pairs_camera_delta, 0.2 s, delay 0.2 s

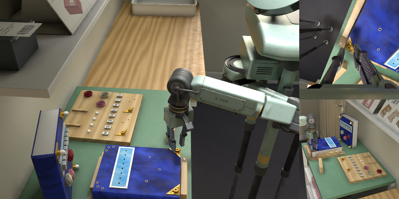R 94 149 1088, 1 82 58, -93 21 -29, 25. Base. Camera 867, -1 -81 -58

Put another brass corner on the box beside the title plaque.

position x=-52 y=-65 z=+56 rotation rx=+0.0 ry=+2.7 rz=+1.9 grip=+4 | base forward=+0 left=+0 turn_left=+0.0
